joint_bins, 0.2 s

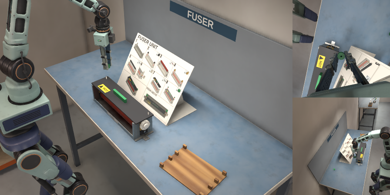R joints -12 14 -17 116 5 51 -133, 441 -18 172, 1 0 -100, 81 58 1, 26. Torso joints 388. Base. Camera -201 -1255 1013, 46 65 -61, 81 -59 -2

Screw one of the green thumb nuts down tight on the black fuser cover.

138 123 129 141 127 120 98 32 128 128 128 128
